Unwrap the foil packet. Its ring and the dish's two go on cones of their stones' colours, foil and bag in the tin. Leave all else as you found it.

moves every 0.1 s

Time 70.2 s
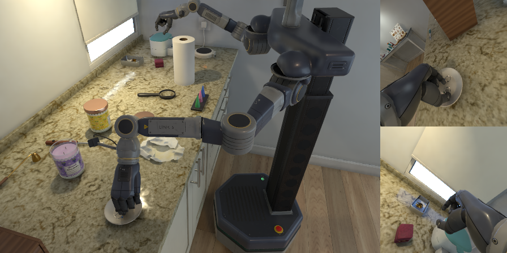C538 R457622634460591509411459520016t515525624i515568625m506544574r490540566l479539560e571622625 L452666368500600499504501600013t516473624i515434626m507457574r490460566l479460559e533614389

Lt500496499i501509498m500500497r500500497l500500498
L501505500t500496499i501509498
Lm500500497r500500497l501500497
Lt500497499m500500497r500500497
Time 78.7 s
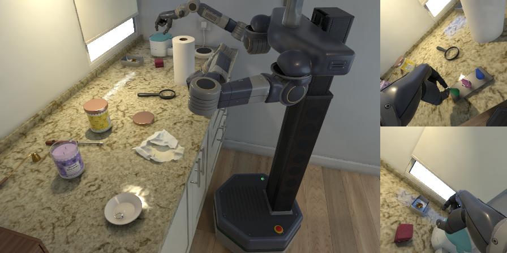C538 R457622634460591509411459520016t515525624i515568625m506544574r490540566l479539560e571621625 L506653506500600500594500467000t515465623i517447623m507456563r490457556l478458551e511604420

Lt500505501i499491501m499501506r500503506l501502506
Lt500506501i499489502m499500510r500502509l501502507
Lt500504501r500501507
Li499497501r500500504l501501503
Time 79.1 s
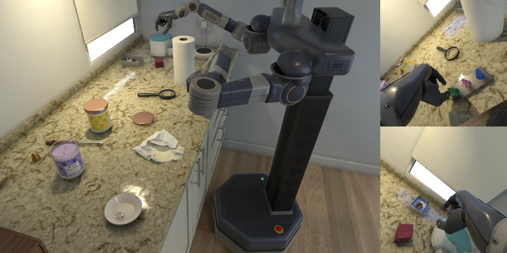C538 R457622634460591509411459520016t515525624i515568625m506544574r490540566l479539560e571621625 L506653506500600500594500467009t515470624i516436625m506456573r490460565l478461559e511604420

Lm500500502
Lr500500501
L500490495500497500500
L497474488500491500500
L492473476500486500500
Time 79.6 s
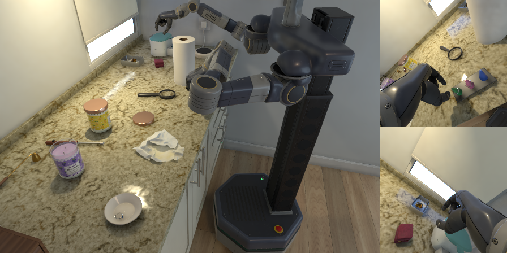C538 R457622634460591509411459520016t515525624i515568625m506544574r490540566l479539560e571621625 L505648503500600501596500473009t515471624i515436626m506457574r490460566l479461560e511602419

L486486462500483500500e512491474
L482497452500482500500
L481500449500482500500
L482500450500482500500e521502467
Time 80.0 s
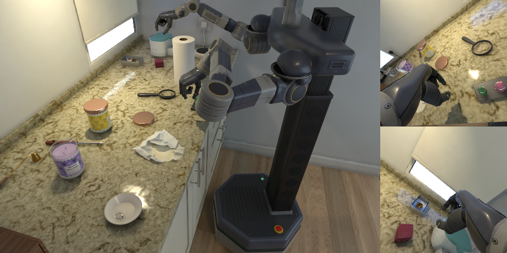C538 R457622634460591509411459520016t515525624i515568625m506544574r490540566l479539560e571621625 L498644484500600501600500500009t515471624i515436626m506457574r490460566l479461560e519601405

L482500451499482500500e522499470
L481500451499482500500
L481499451500481500500
L481499450500481500500e522503478
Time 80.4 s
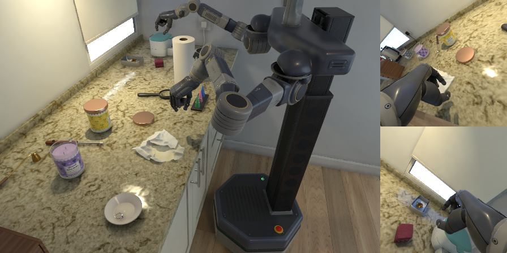C538 R457622634460591508411459520016t515525624i515568625m506544574r490540566l479539560e571621625 L489644462500600501596499528009t515471624i515436626m506457574r490460566l479461560e529602392

L481500450499482500500e522500479
L482500451499482500500e520501482
L482500451500482501500e518501487
L481500451500482501500e515501490
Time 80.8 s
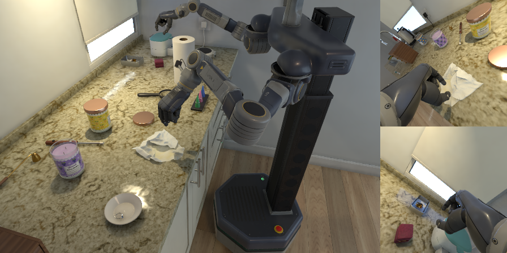C538 R457622634460591509411459520016t515525624i515568625m506544574r490540566l479539560e571621625 L481644440500600501584499554009t515471624i515436626m506457574r490460566l479461560e539603384

L481499451499481500500e512500491
L481499450499481500500e509499494
L482499450500482500500e507500496
L482500451500482501500e504499498
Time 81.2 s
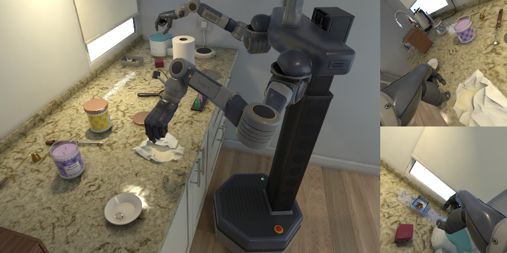C538 R457622634460591509411459520016t515525624i515568625m506544574r490540566l479539560e571621625 L472644418501600501565499576009t515471624i515436626m506457574r490460566l479461560e544603381

L481500451499482501500
L481499451499482500500
L482500452500482500500
L482500452499482501500e491497506
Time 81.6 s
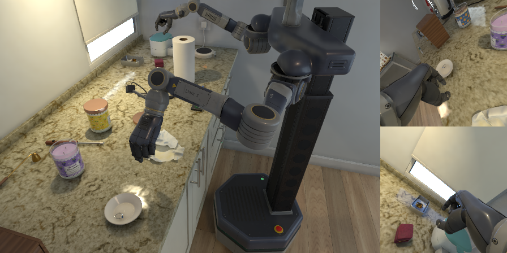C538 R457622634460591509411459520016t515525624i515568625m506544574r490540566l479539560e571621625 L464644398501600501545499589009t515471624i515436626m506457574r490460566l479461560e543603382

L482502452499481501500e488498508
L482505453500482501500e485502510
L482512454500484500500e481506513
L482519455499486500500e478508516
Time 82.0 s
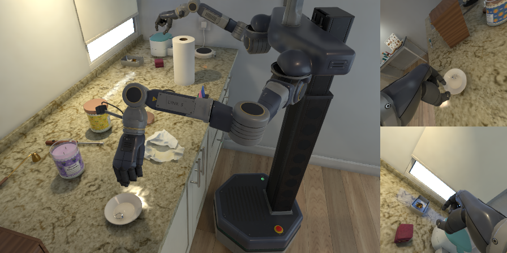C538 R457622634460591509411459520016t515525624i515568625m506544574r490540566l479539560e571621625 L455647374500600501515499599009t515471624i515436626m506457574r490460566l479461560e536604386

L482523457499487501500
L487518468499490501500
L495509486
L500501498499499501500
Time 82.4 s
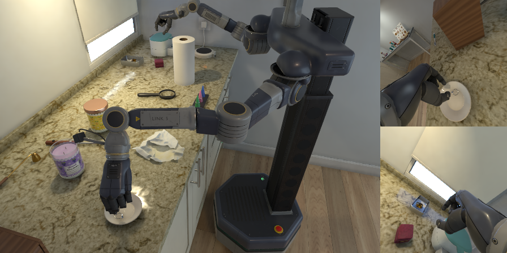C538 R457622633460591509411459520016t515525624i515568625m506544574r490540566l479539560e571622625 L449655360500600501501499600009t515471624i515436626m506457574r490460566l479461560e529607392

hold
hold
hold
hold
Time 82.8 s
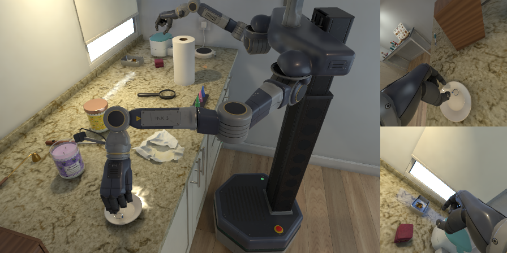C538 R457622634460591509411459520016t515525624i515568625m506544574r490540566l479539560e571622625 L450655361500600500500500600009t515471624i515436626m506457574r490460566l479461560e529607392

L501501502
hold
hold
hold
hold
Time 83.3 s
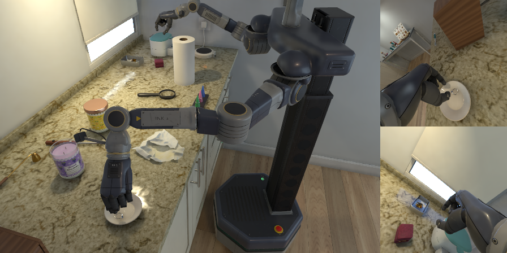C538 R457622634460591509411459520016t515525624i515568625m506544574r490540566l479539560e571622625 L450655361500600500500500600009t515471624i515436626m506457574r490460566l479461560e529607392

L500516501500492500500
L499532501500485500500
L499531501500489499500
L500520500
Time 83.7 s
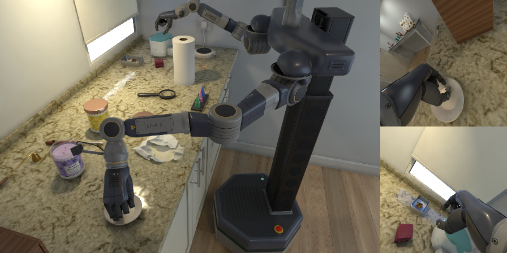C538 R457622634460591509411459520016t515525624i515568625m506544574r490540566l479539560e571622625 L449665361500600500486500599009t515471624i515437625m506457574r490460566l479461560e524613397

L502509500i500499500
hold
Li500496501
Li499495501
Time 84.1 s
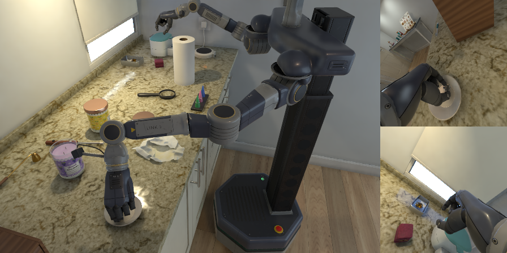C538 R458622634460591509411459520016t515525624i515568625m506544574r490540566l479539560e571622625 L449667362500600500486500599007t516470624i516439625m506456574r490460566l479461560e524614398

hold
Lt499501501i499494501
Lt499502501i499494501
hold
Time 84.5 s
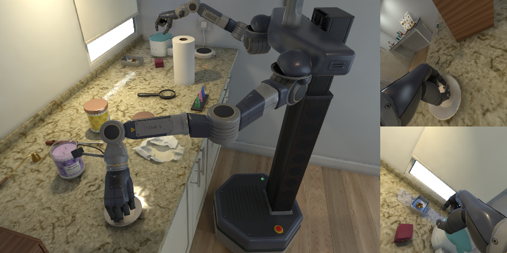C538 R457622634460591508411459520016t515525624i515568625m506544574r490540566l479539560e571622625 L449667362500600500486500599007t515469624i515438625m506456575r490460566l479461560e524614398

L502505499i499494501
L502506499501499500500
Lt499504501i499494501
Li499493501
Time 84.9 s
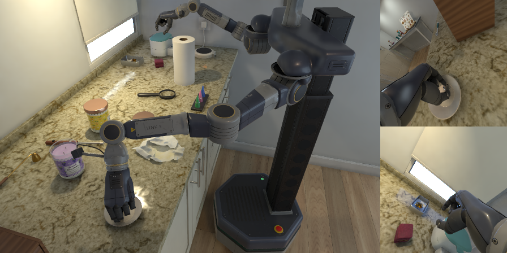C538 R457622634460591508411459520016t515525624i515568625m506544574r490540566l479539560e571621625 L449667362500600500485500599007t515469624i515437625m506456575r490460566l479461560e523614398

hold
Lt498505500i498493501
Lt499498500i499499501
Lt500497501i500502501
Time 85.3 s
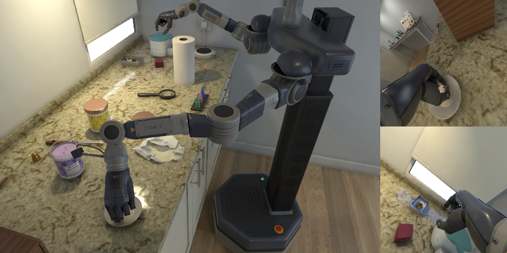C538 R457622634460591508411459520016t515525624i515568625m506544574r490540566l479539560e571622625 L449667362500600500485500599007t515469624i515437625m506456575r490460566l479461560e523614398

L502505499t500496500i500503500
Lt500494500i501505500
Lt500493499i501506500
Li500501500
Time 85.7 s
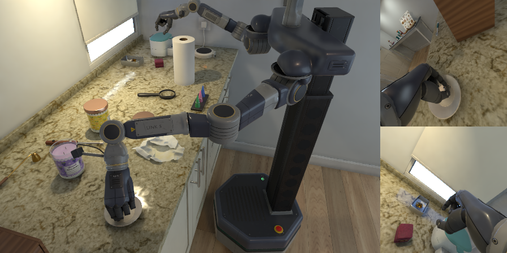C538 R457622634460591508411459520016t515525624i515568625m506544574r490540566l479539560e571622625 L449666362500600500485500599002t515466625i516441626m506456574r490460566l479461560e523614398

Lt500494498i500504498
Lt501490497i501509497m500500497r500500498l500499498
Lt501491497i502510497r500500497l500500497
Lt501491498i501509498m500500497r500500497
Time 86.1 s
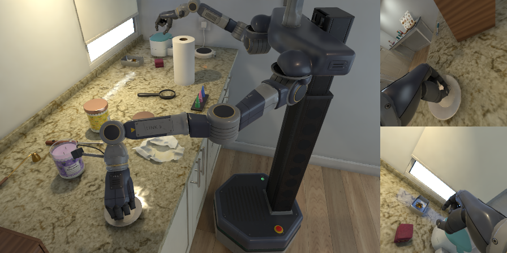C538 R457622634460591508411459520016t515525624i515568625m506544574r490540566l479539560e571622625 L449667362500600500485500599000t515461624i516444625m506456572r490460564l479461557e523614398

Lt501490497i502509497m500500497r500500497l501500497
Lt501489496i502510496m500500497r500500497
hold
Lt501487495i502512495m500500497r500500497l500499498
Lt501486495i502513495m500500497l500500498
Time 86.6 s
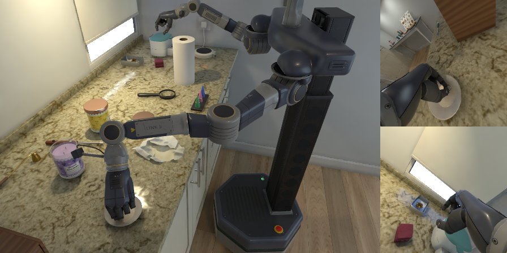C538 R457622634460591509411459520016t515525624i515568625m506544574r490540566l479539560e571621625 L449667362500600500484500599000t515461624i517444625m506456568r490460560l479460555e523614398

hold
Lm500500497r500499498l500499498
hold
L501504500
L501501500m500499498r499499499l500499499
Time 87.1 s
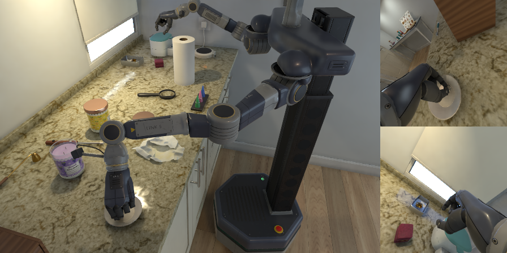C538 R457622634460591509411459520016t515525624i515568625m506544574r490540566l479539560e571622625 L449666362500600500484500599000t515461624i516444625m506456564r490459557l479459552e523614398

L501494500501501500500
L501475499500502501500e502485496
L502455500500504501500r500499499e504475495
L506449508500506500500
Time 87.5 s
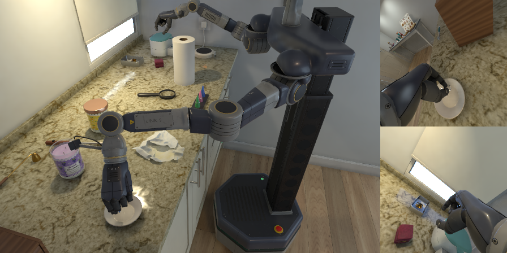C538 R457622633460591509411459520016t515525624i515568625m506544574r490540566l479539560e571621625 L449656362500600500488500599000t515461624i517445625m506455563r490458556l478458551e525607396

L509455516500507500500t501491497i501509497r500499499
L512470528500512500500t501492498i501507498
L516485538500516500500t501491497i501509497e520492481
L519494544501517500500t502489496i502510496e522496482
